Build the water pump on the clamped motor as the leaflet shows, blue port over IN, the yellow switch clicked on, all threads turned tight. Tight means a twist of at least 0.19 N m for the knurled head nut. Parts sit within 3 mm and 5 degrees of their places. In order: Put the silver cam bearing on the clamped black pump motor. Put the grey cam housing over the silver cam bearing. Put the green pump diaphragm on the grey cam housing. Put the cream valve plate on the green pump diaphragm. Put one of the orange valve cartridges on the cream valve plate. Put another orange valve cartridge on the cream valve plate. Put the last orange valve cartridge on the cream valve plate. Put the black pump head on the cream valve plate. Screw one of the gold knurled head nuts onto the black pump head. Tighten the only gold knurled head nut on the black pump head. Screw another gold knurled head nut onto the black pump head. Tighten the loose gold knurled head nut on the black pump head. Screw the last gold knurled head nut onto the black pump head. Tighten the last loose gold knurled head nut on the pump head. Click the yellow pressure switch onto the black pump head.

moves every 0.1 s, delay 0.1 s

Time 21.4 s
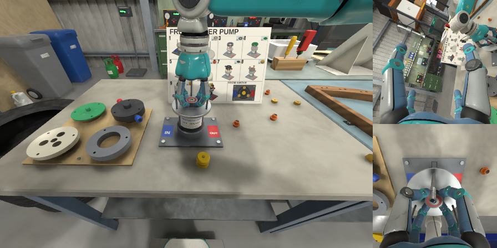C542 R501545324499600500570501429025t500479621i519500621m500518620r480500621e567490293 L432473307568507573566538435126t500573623i573500623m500427623r427500623e355500216 E501542

R501498500t500507497i490500496m500491496r510500496 L501509501494500503500t500499500i499500500m500501500r501500500
Rt500499500i501500500m500501500r499500500 L502516502490499505500
Rt500498500i502500500m500502500r498500500 L503523502486499506500
L504527501484499507500
R500498500 L505529501483498508500
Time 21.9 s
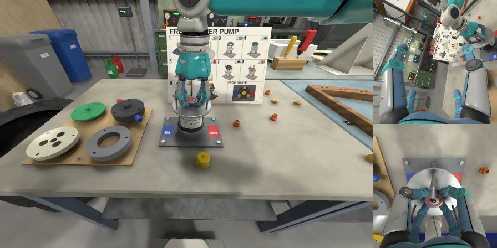C542 R502545324500600500570500428029t500477622i521500621m500520621r478500622e567490293 L433481307566522572564532430126t500572623i572500623m500428623r428500623e354496218 E501542

R500493499 L505529500483497509500
R500485499 L505528499483497509500
R500474499 L506528499483497508500
R500465499i502500500m500502500r500500499 L506529499483497508500
R500462500t500498501i504500501m500505501r498500501 L506529498483496509500
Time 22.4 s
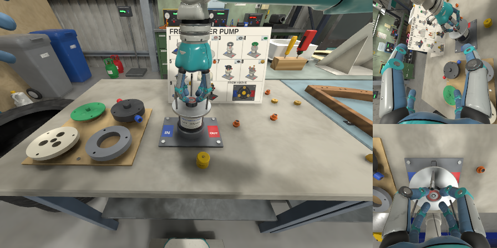C542 R502537324500600500570501428030t500477621i521500621m500520621r478500621e568485294 L436500307556557561564517425126t500572623i572500623m500428623r428500623e353487231 E501542

R503461499501499500500i505500502m500506502r496500502 L506528498483496509500
R514467497506495500500t500497502 L506528499484496509500
R526473496512492501500t500498501i503500501m500503501r497500501 L506528499484496510500
R534478496515490501500e544495495 L507528498484495510500
R537481495516489501500t500499500 L507529498485494510500
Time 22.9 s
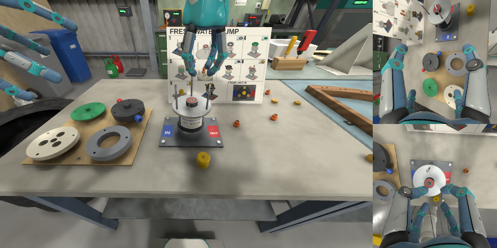C542 R508521324499599510574508434039t500474623i526500623m500526623r474500623e577478295 L438516306541580544567506426126t500572623i572500623m500428623r428500623e357489245 E501542

R537483495517489500500 L506529499485495510500
R538484495517490499500 L506529499485495510500
R538485494517490498500 L506529499485494511500
R538485494517490498500 L506529499486494511500
R539486495517490497500 L506529500486494511500
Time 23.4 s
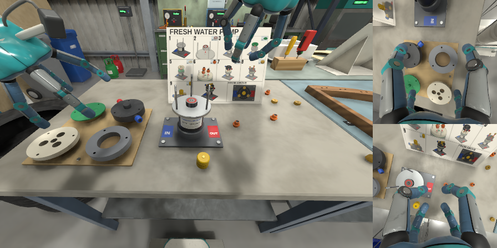C542 R530511322493590544587527458040t500473623i527500623m500527623r473500623e607474285 L442536305518597519575499434126t500572623i572500623m500428623r428500623e371498263 E501542

R539487495517491496500 L505529500487494511500
R536489495516492496500 L504531500489495509500e522516513
R532491495515493496500 L503531500492497507500e518517506
R523493496511495497500 L502525499496498504500
R514495497507497498500 L501516499
